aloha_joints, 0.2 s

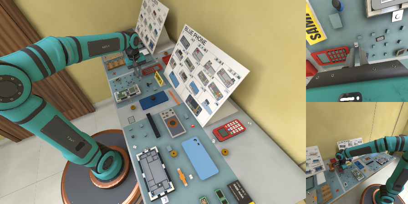R joints -62 -6 120 0 66 -52, 298 445 27, 0 0 -100, -91 -41 0, 14. Camera 496 -282 646, -13 62 -77, 99 2 -15
[-1.082, -0.105, 2.098, -0.002, 1.146, -0.909, 0.13]

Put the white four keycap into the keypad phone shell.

[-1.065, -0.110, 2.124, -0.002, 1.126, -0.932, 0.13]
